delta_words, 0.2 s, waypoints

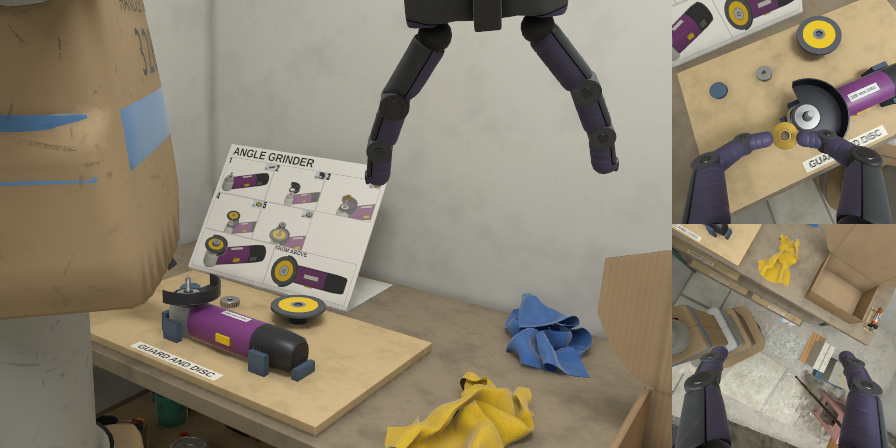R 104 81 465, 17 93 32, 98 -13 -17, 126, tips 0 -74 146, 0 74 147. L -276 399 1148, 42 86 28, 55 1 -84, 23, tips 0 21 130, 0 -19 131. Base. Camera 1316, 1 27 96, 100 -4 0

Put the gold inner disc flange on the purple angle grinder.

R right 1i500500500 L right 35 down 6 near 14 tipaway 0 close 15t500493496i500511494 B500500500
